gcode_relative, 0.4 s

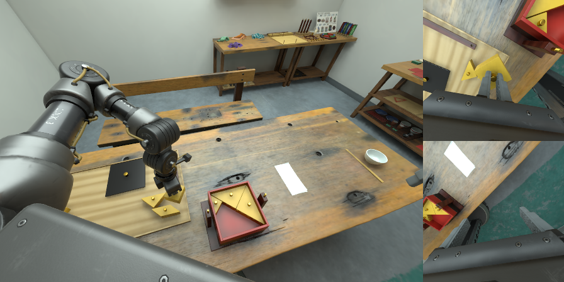R 433 -462 1209, 0 0 -100, 0 -100 0, 110. L 339 234 979, 0 0 -100, -69 -72 0, 13. Base. Head 16 48. Camera 127 21 1552, 64 18 -74, 27 -96 0

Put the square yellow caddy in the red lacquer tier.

T2 G91 G1 X9.5 Y-111.3 Z27.6 A-0.1 B-0.1 C-7.6 S0.4
